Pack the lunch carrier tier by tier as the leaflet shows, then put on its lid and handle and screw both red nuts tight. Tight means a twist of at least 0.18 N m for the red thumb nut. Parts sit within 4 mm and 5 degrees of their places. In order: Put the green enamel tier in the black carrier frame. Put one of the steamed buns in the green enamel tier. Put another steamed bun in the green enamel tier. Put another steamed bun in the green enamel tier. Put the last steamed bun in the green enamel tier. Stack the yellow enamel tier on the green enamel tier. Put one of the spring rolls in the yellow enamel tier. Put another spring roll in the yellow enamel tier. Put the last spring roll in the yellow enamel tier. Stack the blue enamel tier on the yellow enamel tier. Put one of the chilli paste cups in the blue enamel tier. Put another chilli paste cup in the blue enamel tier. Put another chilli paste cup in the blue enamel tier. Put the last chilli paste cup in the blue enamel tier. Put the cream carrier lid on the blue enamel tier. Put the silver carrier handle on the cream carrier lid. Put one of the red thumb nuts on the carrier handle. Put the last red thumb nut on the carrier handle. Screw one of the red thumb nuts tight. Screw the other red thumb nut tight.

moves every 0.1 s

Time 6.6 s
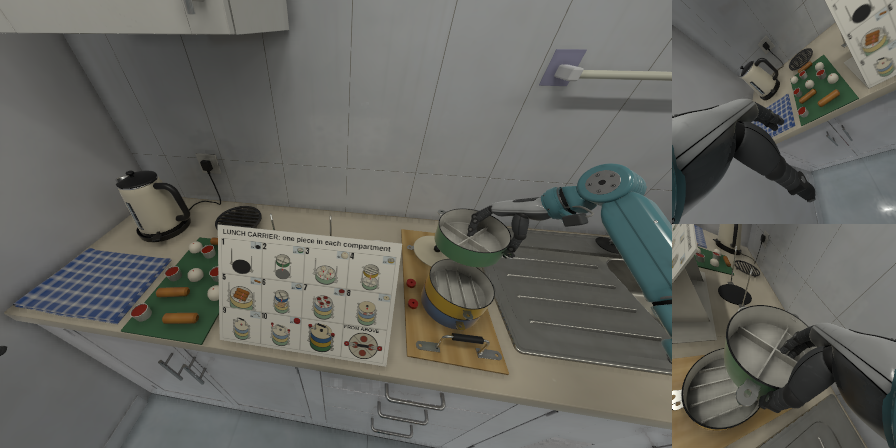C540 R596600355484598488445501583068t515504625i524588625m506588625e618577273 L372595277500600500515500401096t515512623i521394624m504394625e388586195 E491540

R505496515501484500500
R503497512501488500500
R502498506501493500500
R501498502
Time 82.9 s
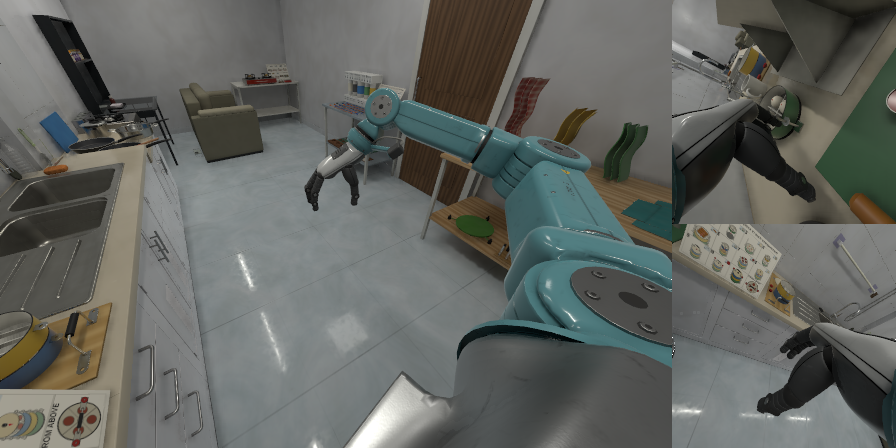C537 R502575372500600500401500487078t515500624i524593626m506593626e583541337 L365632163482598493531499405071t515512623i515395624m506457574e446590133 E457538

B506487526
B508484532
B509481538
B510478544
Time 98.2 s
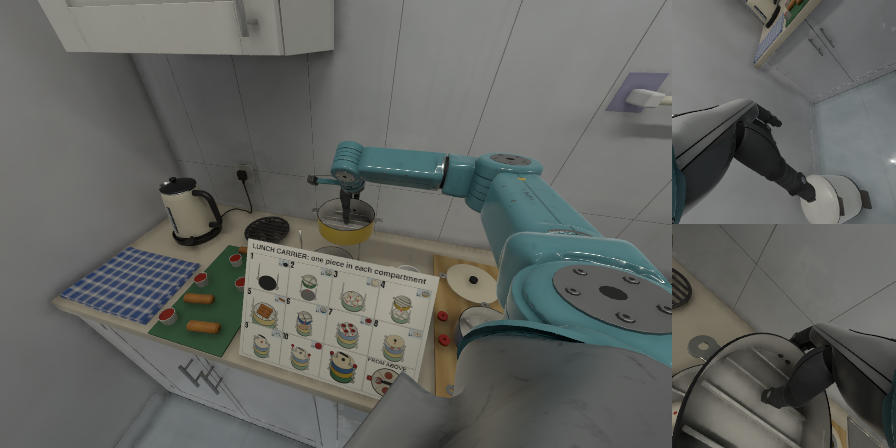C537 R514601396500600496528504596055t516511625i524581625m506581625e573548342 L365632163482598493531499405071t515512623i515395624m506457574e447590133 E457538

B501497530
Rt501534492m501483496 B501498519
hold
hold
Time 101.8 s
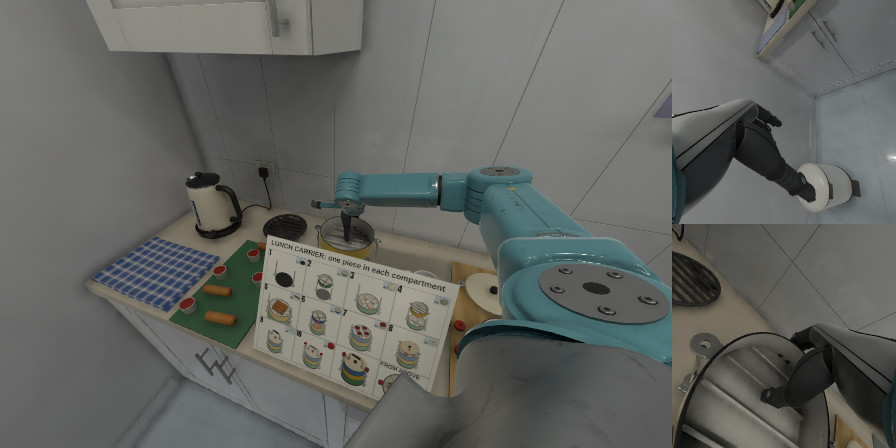C537 R514617396500600496528504596055t517511624i524581625m507581625e572553341 L365632163482598493531499405071t515512623i515395624m506457574e447590133 E457538

hold
hold
R500499500
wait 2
R500505500499500501500
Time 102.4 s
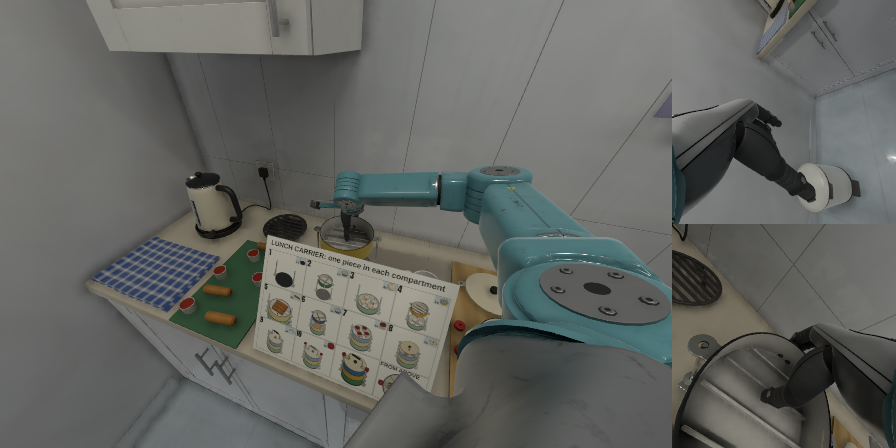C537 R514616395501600497527503596055t517511624i524581625m507581625e572553341 L365632163482598493531499405071t515512623i515395624m506457574e447590133 E457538

R501511500
R501516500
R500515500
R500510499
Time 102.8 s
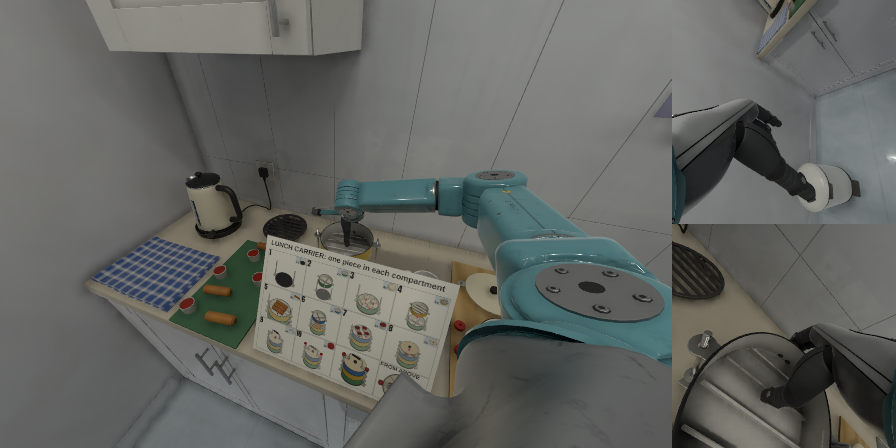C537 R514623395500600496527504596055t517511624i524581625m507581625e572555341 L365632163482598493531499405071t515512623i515395624m506457574e447590133 E457538

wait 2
Rt501534492
hold
R500504500499500500500
R500514500
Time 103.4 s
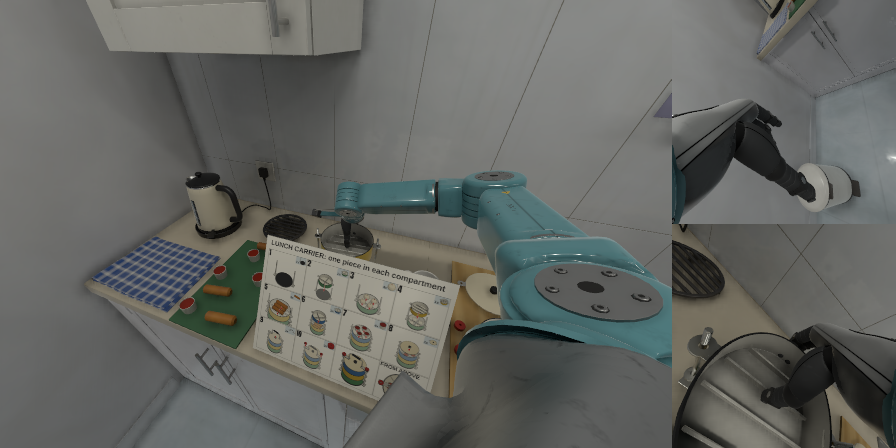C537 R515624395500600496527504596055t516511624i524581625m507581625e571555341 L365632163482598493531499405071t515512623i515395624m506457574e447590133 E457538

R500523500
R500527500e492508501
R500525500e492507501
R499519500
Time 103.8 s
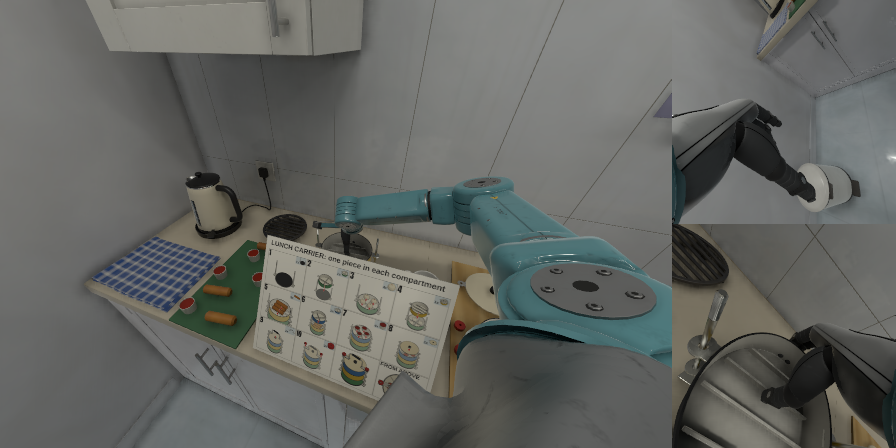C537 R515634395501600495527504596055t516511624i524581625m507581625e569559341 L365632163482598493531499405071t515512623i515395624m506457574e447590133 E457538

R500512499
hold
hold
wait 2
R500500500t501526496i498487499m500487498
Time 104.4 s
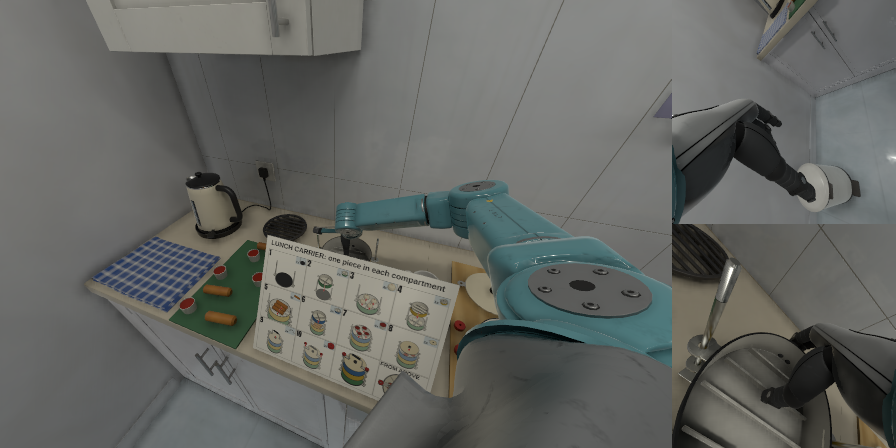C537 R515637395500600496527504596055t516510624i524581625m507581625e568560341 L365632163482598493531499405071t515512623i515395624m506457574e447590133 E457538

Rt500509500i499496500m500495500
Rt500499500i500501500m500501500
Rt500499500i500501500m500501500
Rt500499500i500502500m500502500
Rt500498500i500502500m500502500
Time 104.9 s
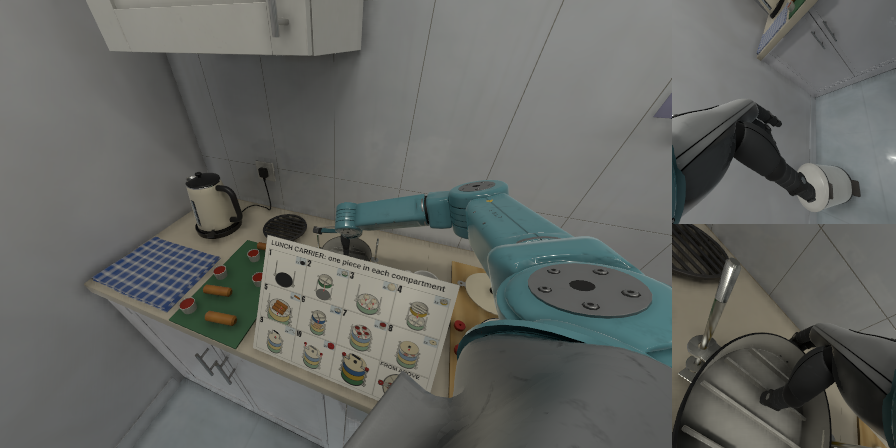C537 R514637395500600495527504596061t516508624i524584626m507584626e568560341 L365632163482598493531499405071t515512623i515395624m506457574e447590133 E457538

Rt500494500i500505500m500505500
Rt500491500i500510500m500510500
Rt499494500i500508500m500508500
Rt499498500i500504500m500504500
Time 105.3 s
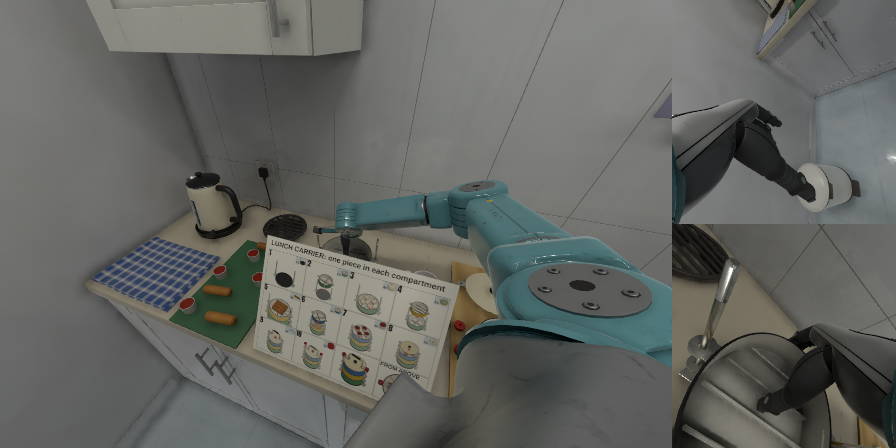C537 R514637395500600495527505596078t516500625i524593626m507593626e568560341 L365632163482598493531499405071t515512623i515395624m506457574e447590133 E457538

R500498500
R500488500
R500476500t500501500
R500462500
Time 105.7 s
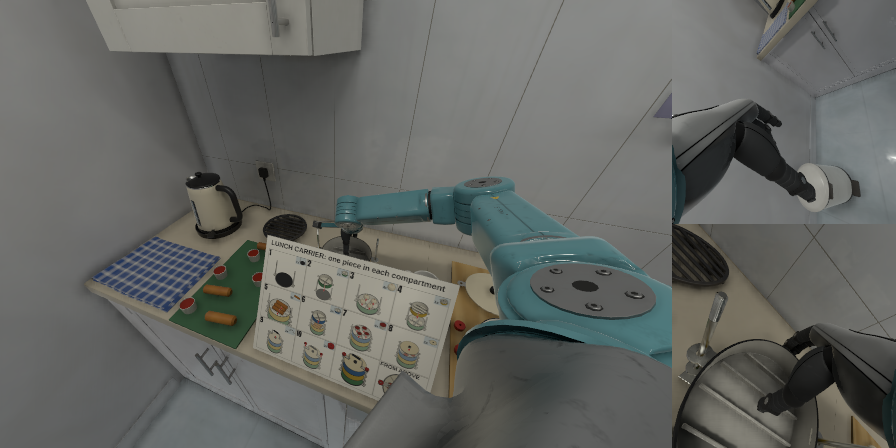C537 R514631395500600495527505596077t515501625i524593626m507593626e569558341 L365632163482598493531499405071t515512623i515395624m506457574e447590133 E457538

R500452500
R500446500
R500445500t500496500i500503500m500504500
R499446499500497499500t500492500i500507500m500508500e507481500
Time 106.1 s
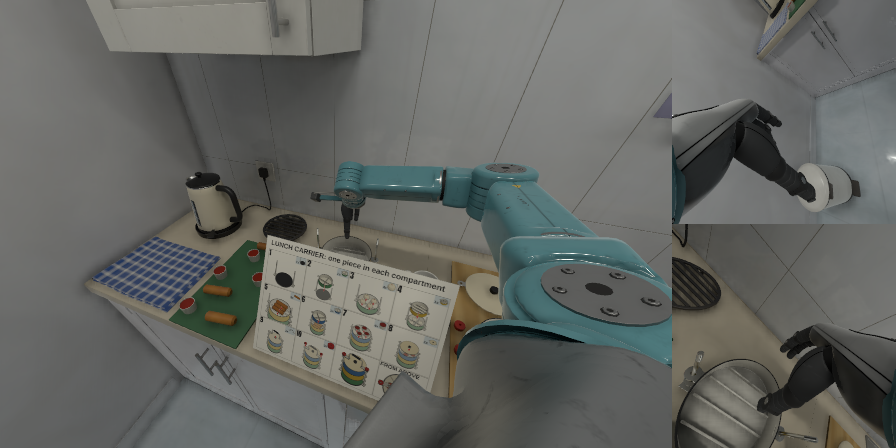C537 R514609395500600496526504596081t515499625i524595626m507595626e573552341 L364632163482598493531499405071t515512623i515395624m506457574e447590133 E457538

R498450498500493500500e508482499
R497462496500488500500
R495475494500484500500
R494486493500481500500
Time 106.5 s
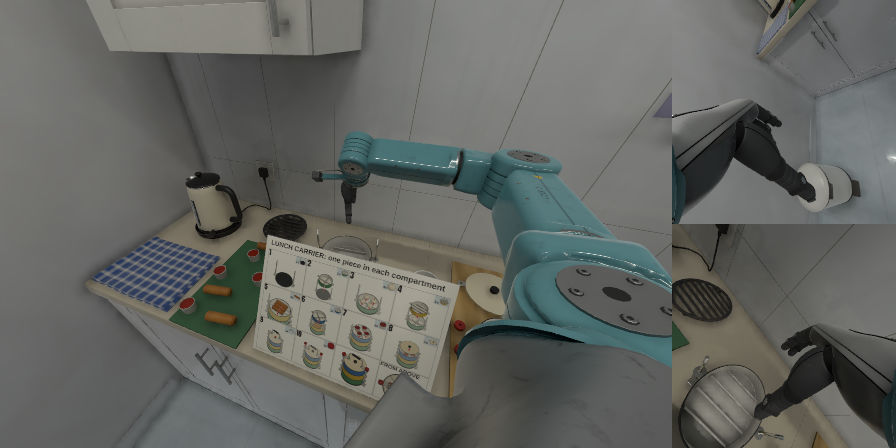C537 R513594393501600496508504600092t515493624i524600626m507600626e577546340 L365632163482598493531499405071t515512623i515395624m506457574e447590133 E457538

R494492492500480501500
R495493492500481501500
R495494492500481500500
R494493493500481500500
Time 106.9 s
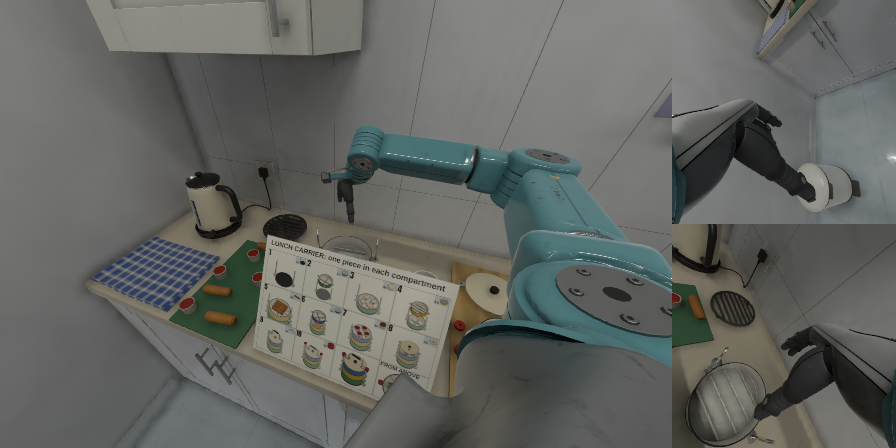C537 R511591390502600497479503598092t515493624i524600626m507600626e582544338 L365632163482598493531499405071t515512623i515395624m506457574e447590133 E457538

R494494493500481501500
R495493493500481501500
R495493492500480501500
R495493492500480501500
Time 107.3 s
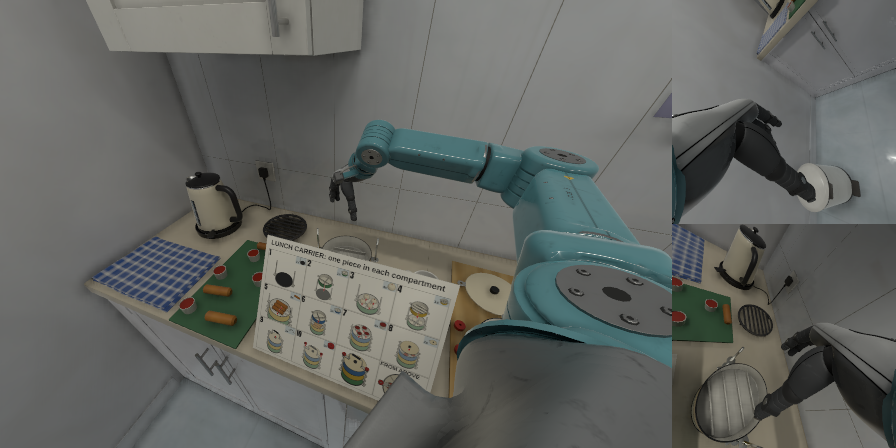C537 R508588387501600498453503588092t515493624i524600626m507600626e585544336 L365632163482598493531499405071t515512623i515395624m506457574e447590133 E457538

R494494492500481500500
R494493493500481500500
R494493493500481501500
R495493493500481501500
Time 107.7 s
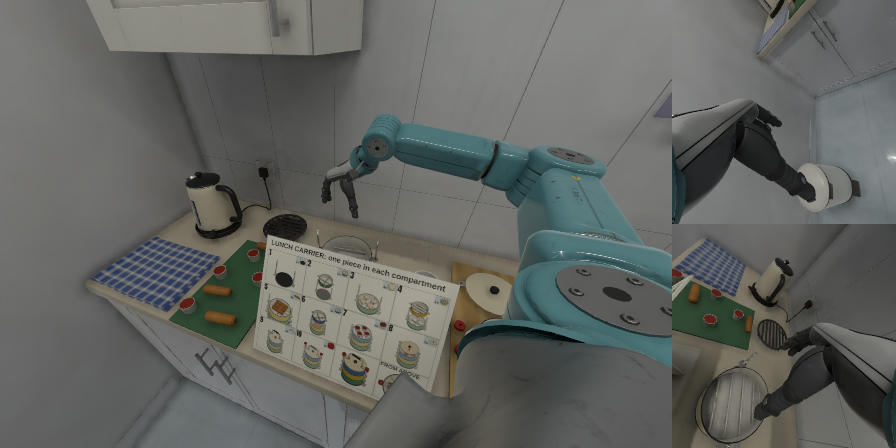C537 R506585384501600498430502572092t515493624i524600626m507600626e587543335 L365632163482598493531499405071t515512623i515395624m506457574e447590133 E457538

R495494492500481500500
R495493492500481500500
R494493492500480501500
R494493493500480501500
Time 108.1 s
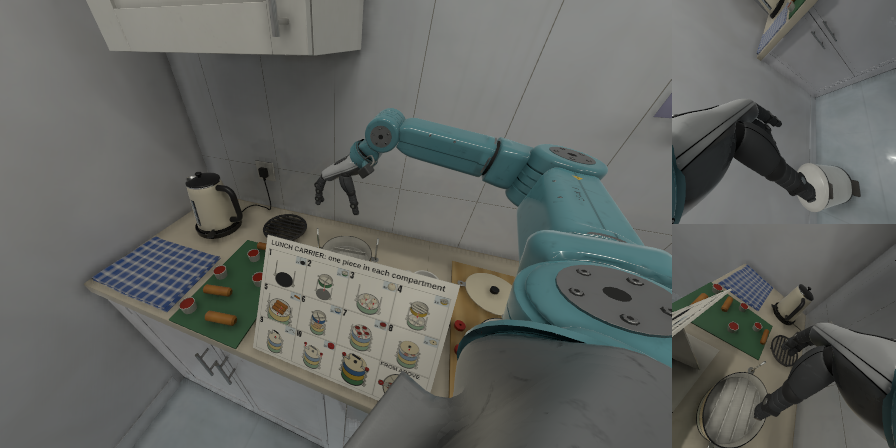C537 R504583381501600499413501550092t515493624i524600626m507600626e587543335 L365632163482598493531499405071t515512623i515395624m506457574e447590133 E457538

R494493493500481500500
R494493493500481500500
R495494492500481500500
R495494492500480501500e492497505
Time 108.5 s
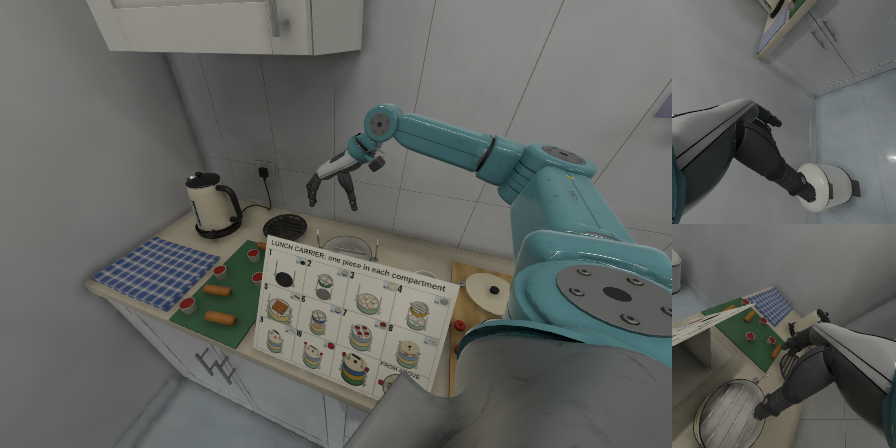C537 R501580377501600500403501524092t515493624i524600626m507600626e584543336 L365632163482598493531499405071t515512623i515395624m506457574e447590133 E457538

R495493493500480501500
R494492493500481501500
R494494492500482500500
R496495494500484500500
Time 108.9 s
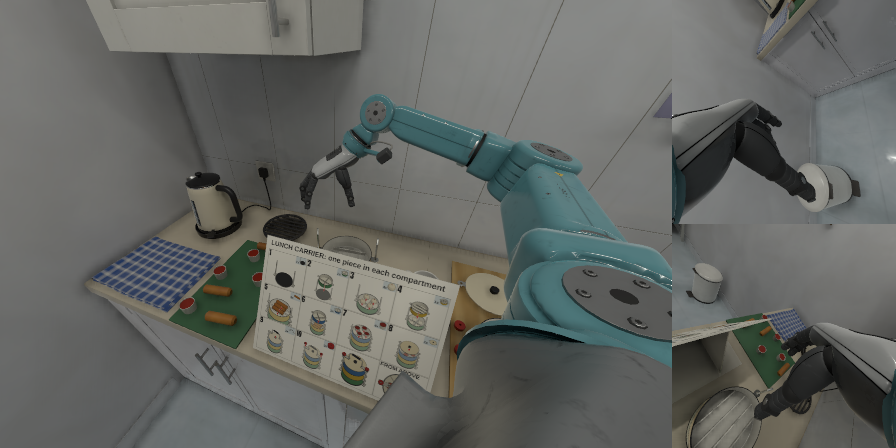C537 R499577374500600500400500497092t515493624i524600626m507600626e581542338 L365632163482598493531499405071t515512623i515395624m506457574e447590133 E457538

R497496495500487500500
R498497497500492500500
hold
hold
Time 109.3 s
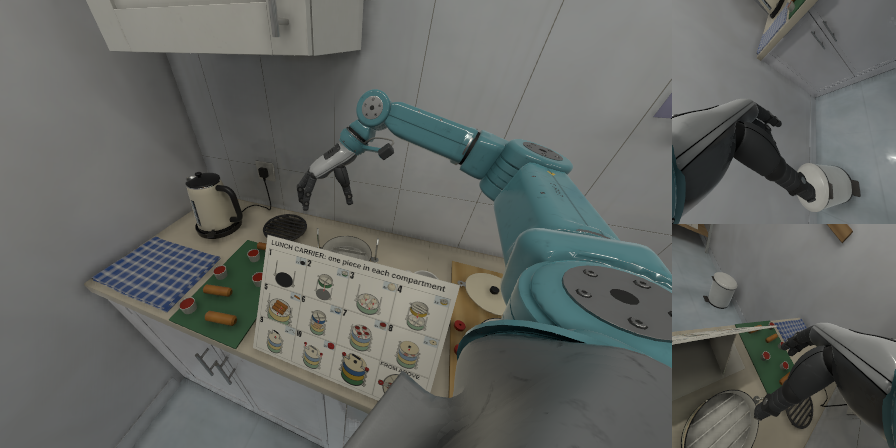C537 R498576373500600500401500487092t515493624i524600626m507600626e578543340 L365632163482598493531499405071t515512623i515395624m506457574e447590133 E457538

hold
E507500
E525500
E552502
E583503
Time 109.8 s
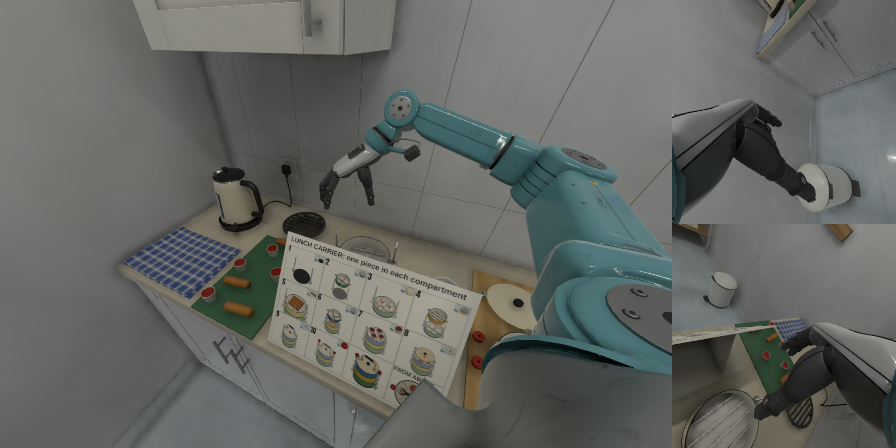C538 R517576373500600500400500500092t515493624i524600626m507600626e592543329 L357632182481598496518499402071t515512623i515395624m506457574e435590141 E464538

E612504
E636505
E653506
E660507
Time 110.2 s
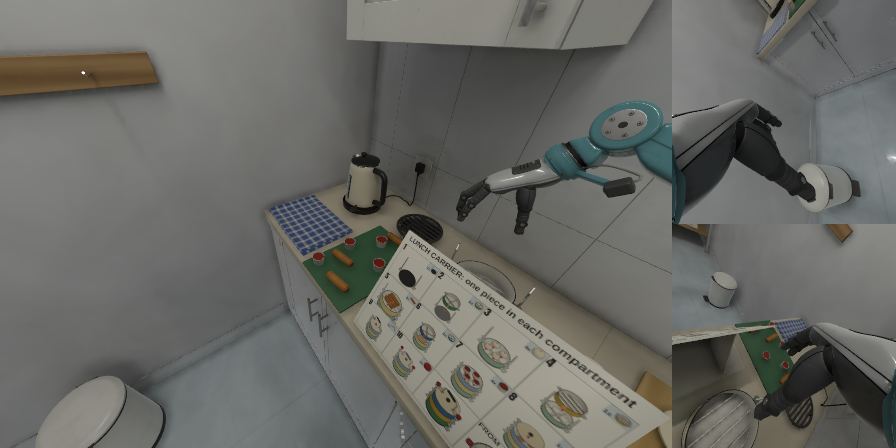C539 R593576341500600500417500555092t515493624i524600626m507600626e631542263 L354632270482598507460499408071t515512623i515395624m506457574e396589193 E498539

E659507
E649506
E631505
E606504
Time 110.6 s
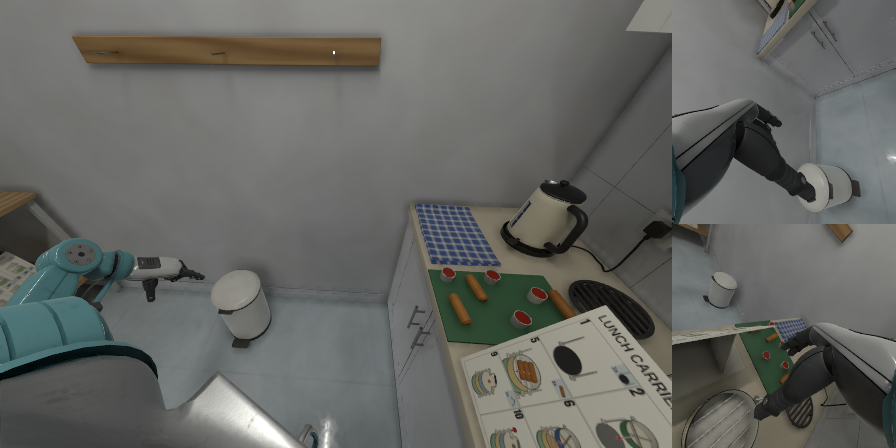C540 R640575265500600500466500594092t515493624i524600626m507600626e625542180 L406631350489598516414499450071t515512623i515395624m506457574e394589263 E534541

E574503
hold
hold
hold
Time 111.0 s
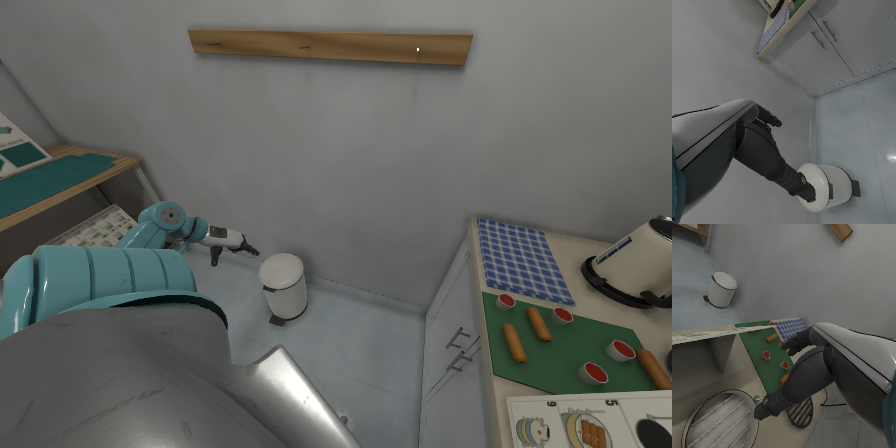C541 R645575238500600500485500599092t515493624i524600626m507600626e613541157 L431631366493598518406499467071t515512623i515395624m506457574e402588283 E545541

hold
hold
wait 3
B500501497
B500504492
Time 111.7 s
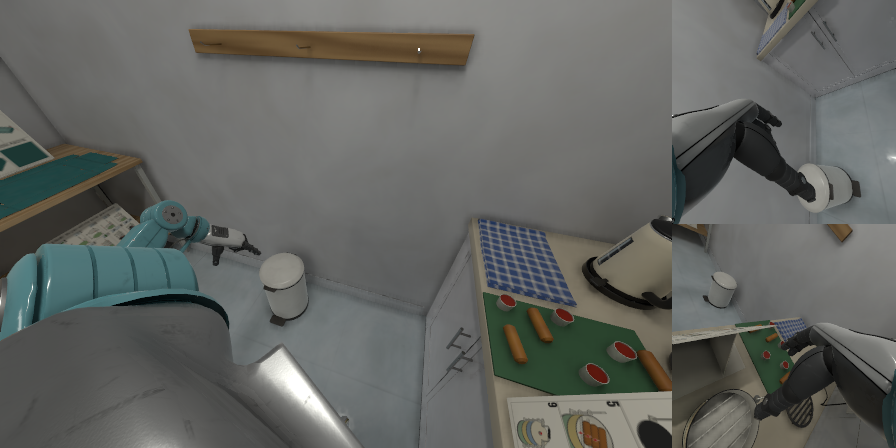C541 R645575238500600500485500599092t515493624i524600626m507600626e613541157 L431631367493598518405499467071t515512623i515395624m506457574e402588283 E546541

B500506486
B500508481
B501510476
B501512471
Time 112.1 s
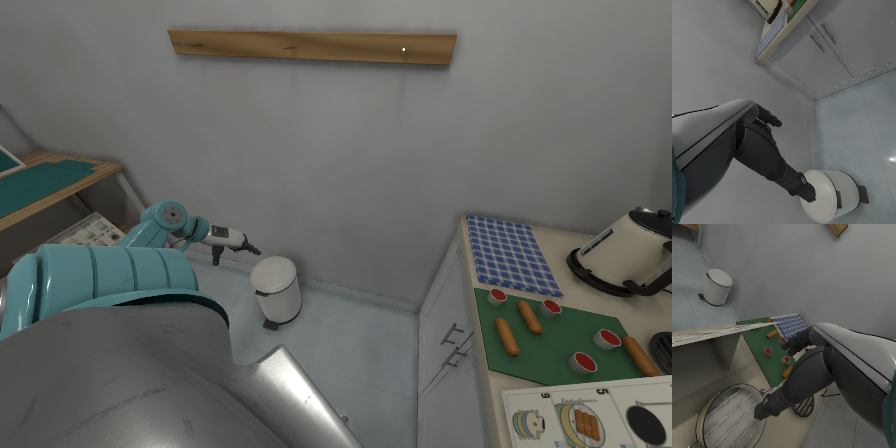C541 R645575238500600500485500599092t515493624i524600626m507600626e614541158 L431631367493598518405499467071t515512623i515395624m506457574e402588282 E546541

B501514466
B501516461
B501518456
B502520452
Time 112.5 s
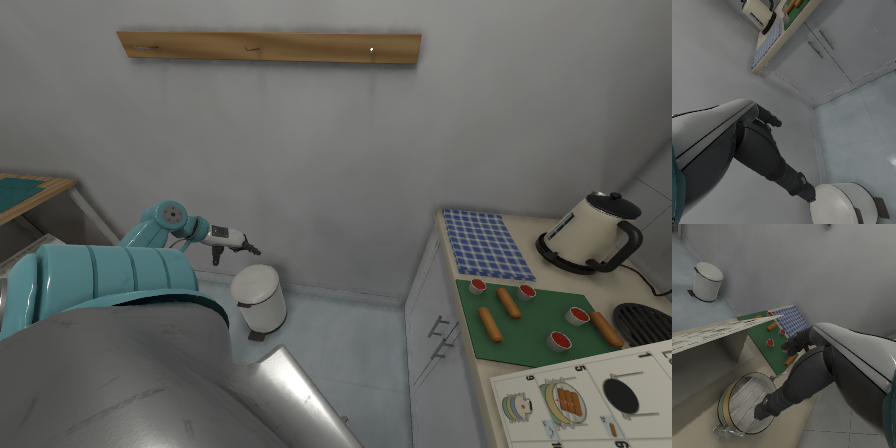C541 R645575238500600500485500599092t515493624i524600626m507600626e614541158 L431631367493598518405499467071t515512623i515395624m506457574e402588281 E546541

B502522448
B502524444
B502525440
B502526436
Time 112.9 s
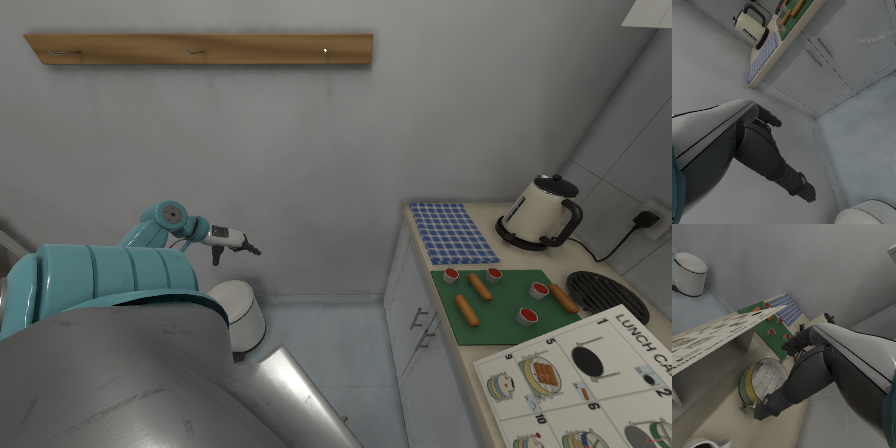C541 R645575238500600500485500599092t515493624i524600626m507600626e615541159 L432631366493598518405499467071t515512623i515395624m506457574e402588280 E546541

B503528432
B503529429
B503530427
B503532424
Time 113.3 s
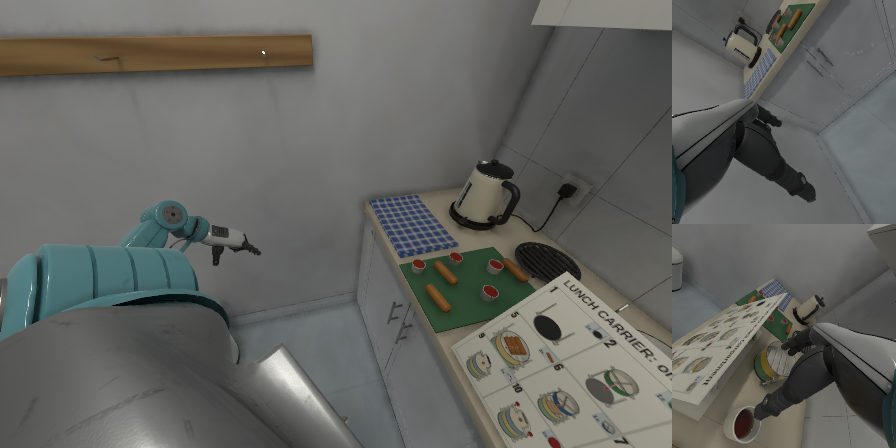C541 R645575238500600500485500599092t515493624i524600626m507600626e616541159 L431631366493598518405499467071t515512623i515395624m506457574e402588279 E546541

B503533421
B504533419
B504534418
B504535417
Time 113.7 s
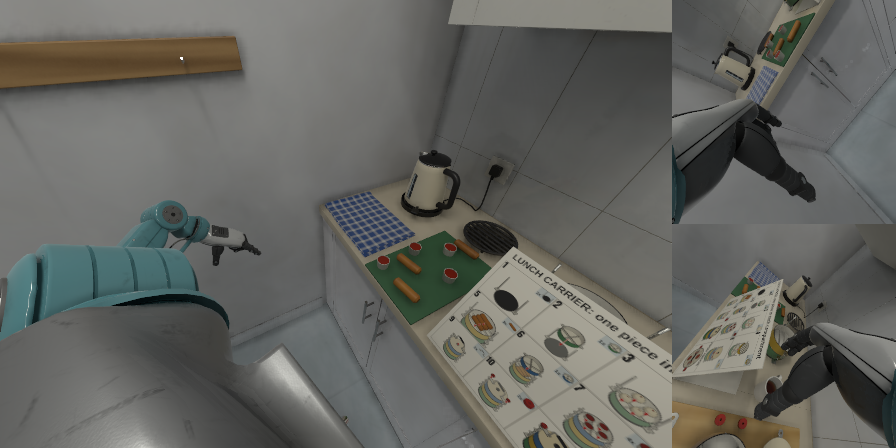C541 R645575238500600500485500599092t515493624i524600626m507600626e616541159 L431631367492598518405499467071t515512623i515395624m506457574e402588279 E546541

B504535415
B504535414
B504535414
B504536414
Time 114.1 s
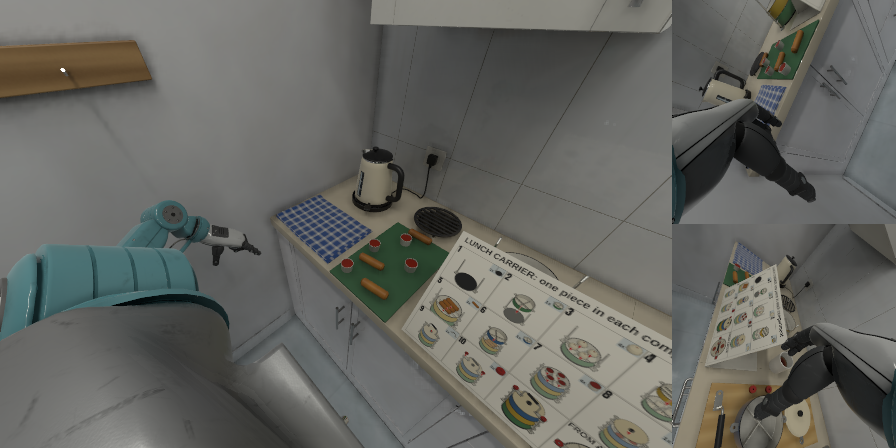C541 R645575238500600500485500599092t515493624i524600626m507600626e616541159 L431631367492598518405499467071t515512623i515395624m506457574e402588279 E546541

B504536414
B504535414
B504535415
B504535417
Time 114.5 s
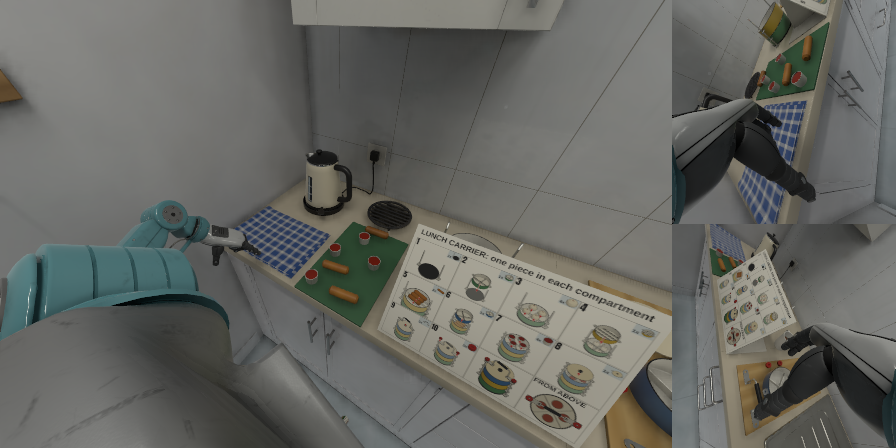C541 R645575238500600500485500599092t515493624i524600626m507600626e616541159 L431631367492598518405499467071t515512623i515395624m506457574e402588279 E546541

B503534418
B503533419
B503532421
B504532424
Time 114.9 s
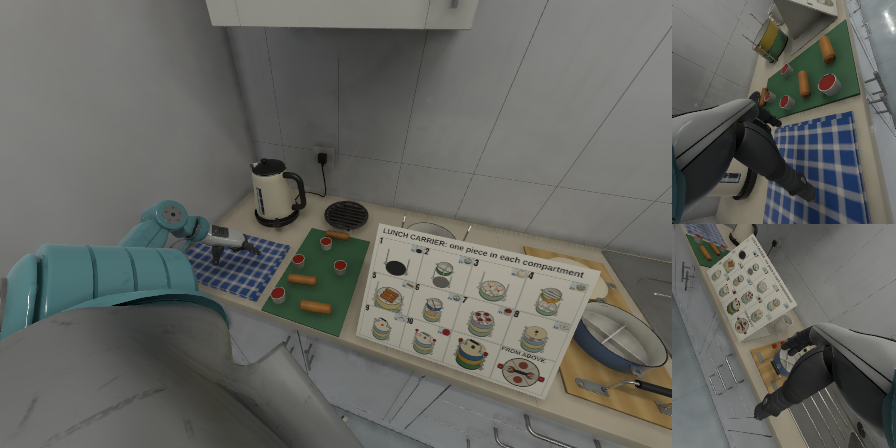C541 R645575238500600500485500599092t515493624i524600626m507600626e615541159 L431631367493598518405499467071t515512623i515395624m506457574e402588280 E546541

B503531427
B503529430
B503527433
B503526436
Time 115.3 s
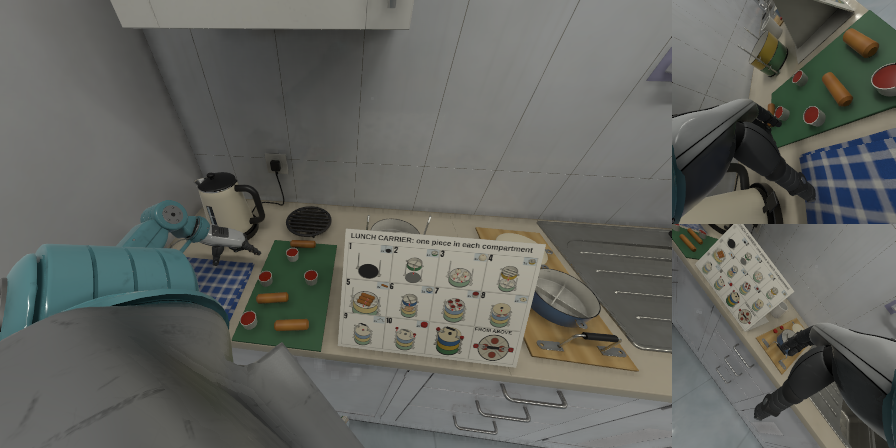C541 R645575238500600500485500599092t515493624i524600626m507600626e615541159 L431631367493598518405499467071t515512623i515395624m506457574e402588280 E546541

B502525440
B501524444
B501522448
B502520452
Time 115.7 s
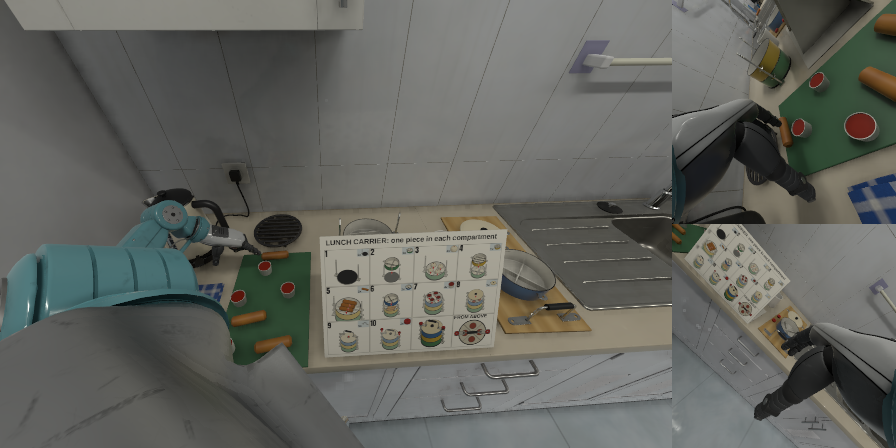C541 R645575238500600500485500599092t515493624i524600626m507600626e615541158 L432631366493598518405499467071t515512623i515395624m506457574e403588281 E546541

B502518456
B501516461
B501514466
B501512471
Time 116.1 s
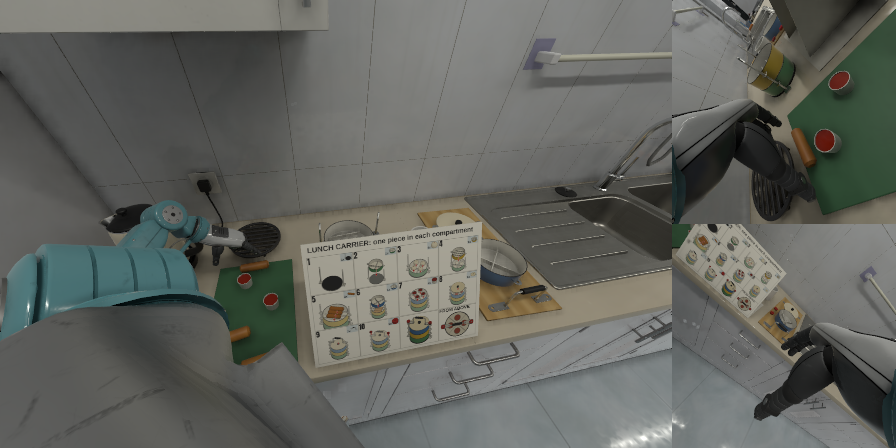C541 R645575238500600500485500599092t515493624i524600626m507600626e614541158 L432631367493598518405499467071t515512623i515395624m506457574e403588282 E546541

B500510476
B500508481
B500506486
B500503491
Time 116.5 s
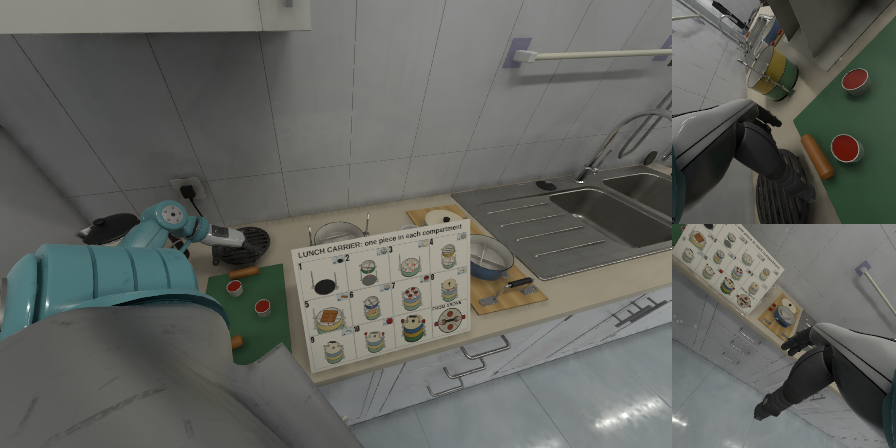C541 R645575238500600500485500599092t515493624i524600626m507600626e613541157 L432631366493598518405499467071t515512623i515395624m506457574e403588283 E546541

hold
hold
hold
hold
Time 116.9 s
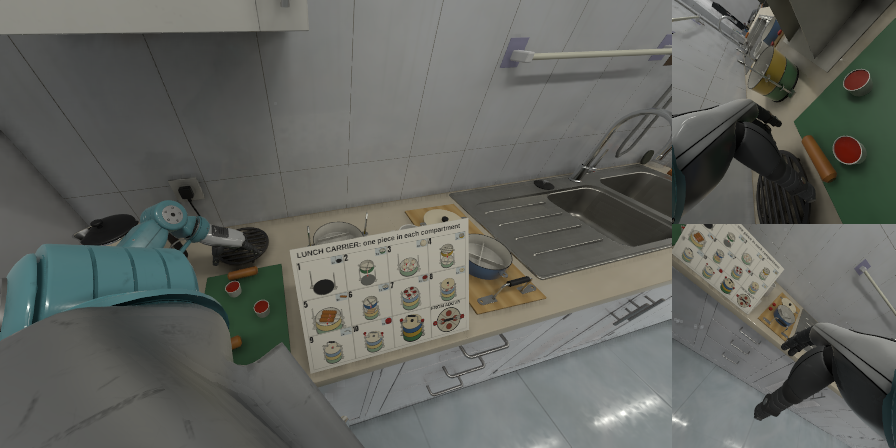C541 R645575238500600500485500599092t515493624i524600626m507600626e612541157 L431631366493598518405499467071t515512623i515395624m506457574e403588283 E546541

L499508500500501500500
L498517499500502499500
L498522498501502499500
L499524499
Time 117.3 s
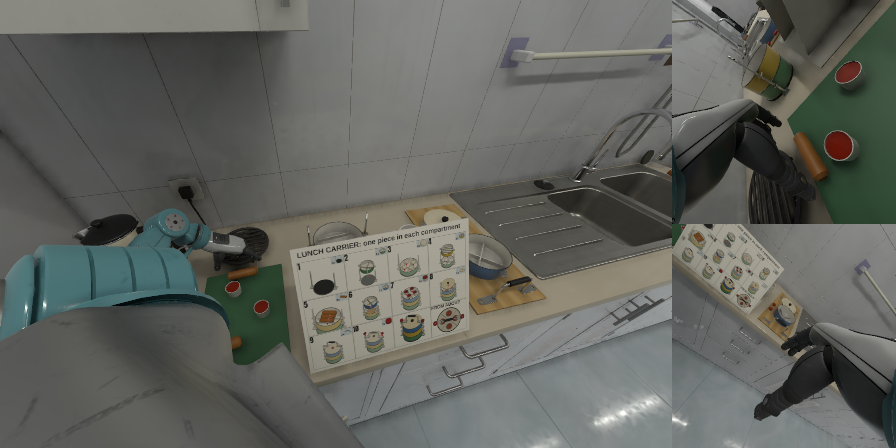C541 R645575238500600500485500599092t515493624i524600626m507600626e613541157 L431638366494598519405500469071t515512623i515395624m506457574e404590283 E546541

L500524500500501500500
L500523500
L500521500
L500517500
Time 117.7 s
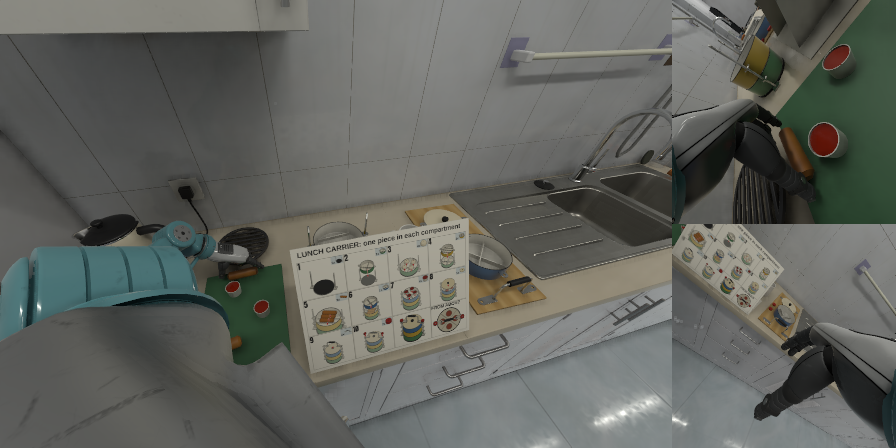C541 R645575238500600500485500599092t515493624i524600626m507600626e613541157 L431647366494598519405500470071t515512623i515395624m506457574e406593283 E546541

L500510500
hold
hold
Lt500497501i500502501
Lt500495501i500504501
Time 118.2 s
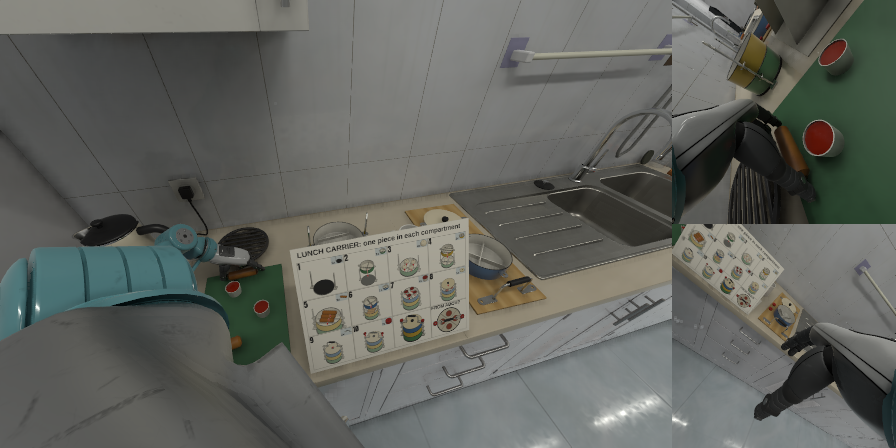C541 R645575238500600500485500599092t515493624i524600626m507600626e612541157 L431649366494598519405500470071t515512623i515395624m506457574e407593283 E546541

Lt500496501i500505501
Lt500495501i500505501
Lt500494500i500499499
Lt500495501i500498499m500500499
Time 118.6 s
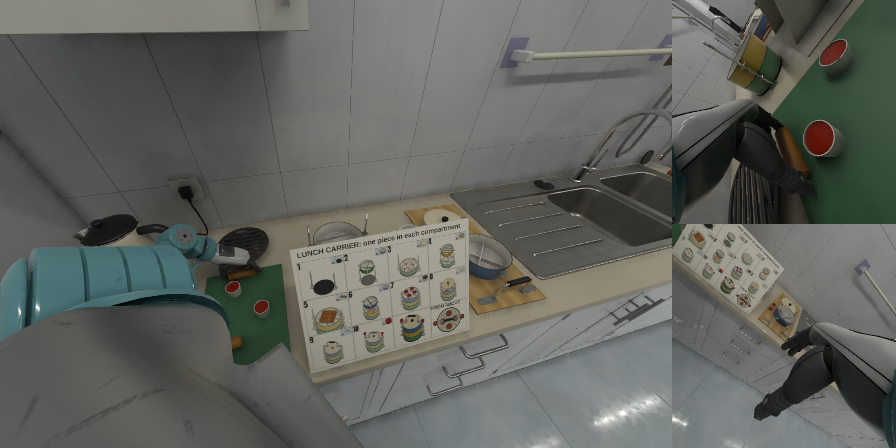C541 R645575238500600500485500599092t515493624i524600626m507600626e612541157 L431649366494598519405500470062t515507624i515403626m506457574e407593283 E546541

Lt500494502i499500500m500500497
Li500501500
Lt500494501i500502500m500500497
Lm500500497
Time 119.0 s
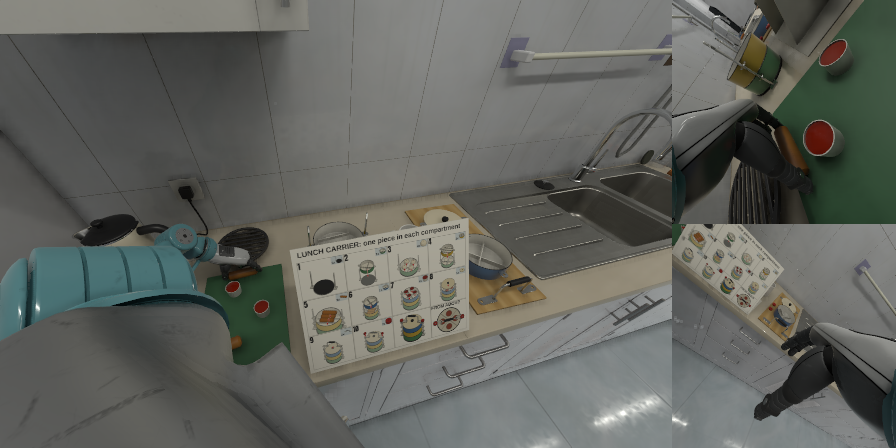C541 R645575238500600500485500599092t515493624i524600626m507600626e612541157 L431649366494598519405500470059t515504625i515403626m506456571e407593283 E546541

Lm500500497
Li500503501m500500497
L500494500i500504501m500500497
L500483500
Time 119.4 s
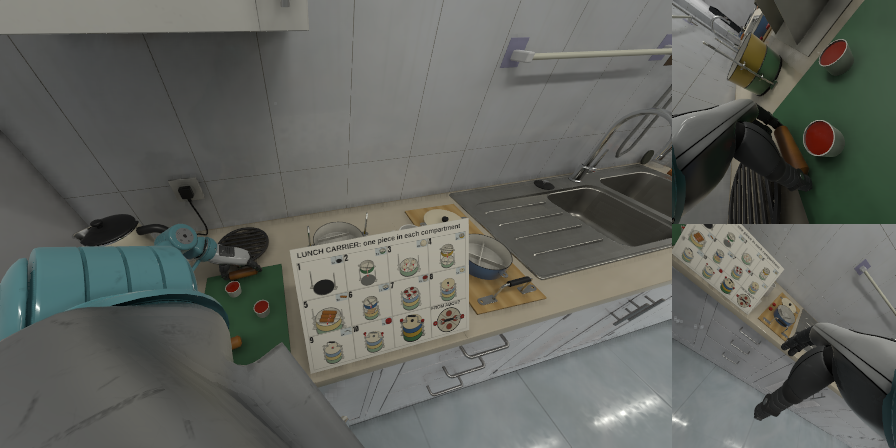C541 R645575238500600500485500599092t515493624i524600626m507600626e612541157 L431648366494598519405500470057t516503625i515403626m506456567e407593283 E546541

L500469500t499497500
L500458500
L503451501
L507448502
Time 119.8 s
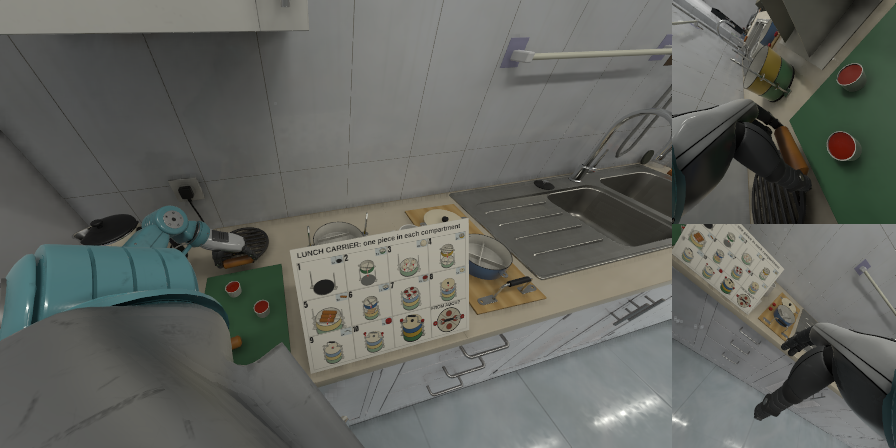C541 R645575238500600500485500599092t515493624i524600626m507600626e613541157 L431632366494598519405500470056t515502625i515405626m506456566e403588283 E546541

L518454506
L531464511t500497500
L542475515m500499500
L548485516
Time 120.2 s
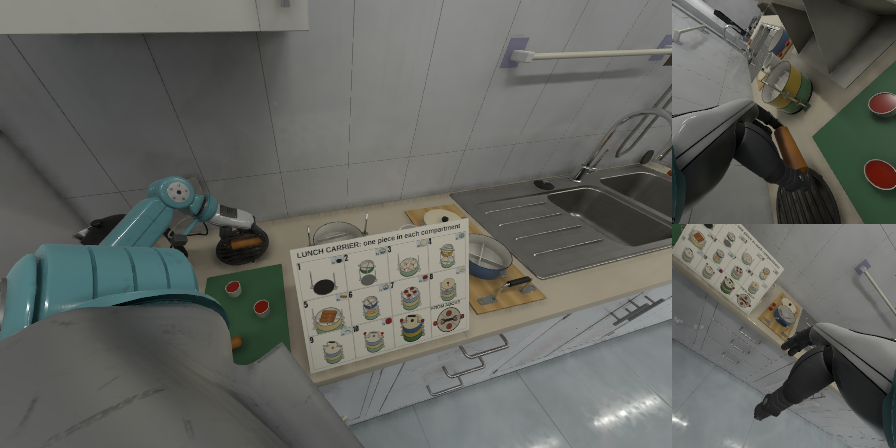C541 R645575238500600500485500599092t515493624i524600626m507600626e612541157 L443616370494598519405500470056t515502625i515405627m506456566e401584291 E546541

L551490517i500503500
L551492517t501497500
L551493517t501496501i500503500
L551493518500499500500i500503500
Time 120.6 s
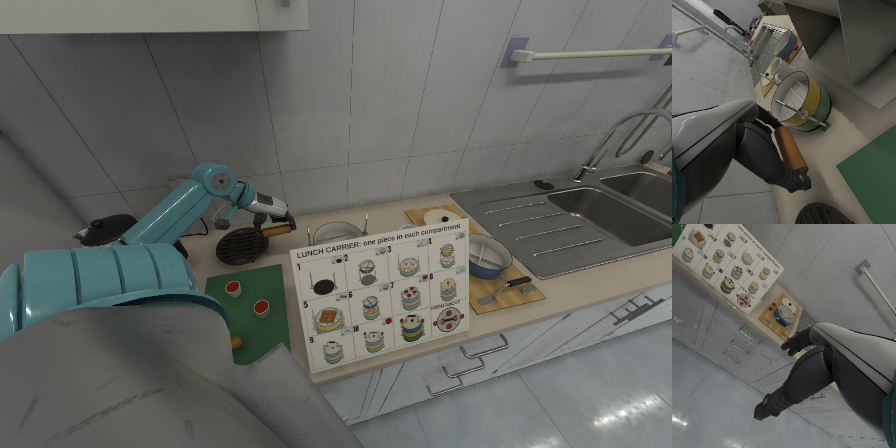C541 R645575238500600500485500599092t515493624i524600626m507600626e613541157 L464613377494598518405499470055t515501624i515406626m506456566e405582306 E546541

L551492518t500496500i500504500
L552492517t500496500
L552494517
L551495518t499495501i500505501e530492534
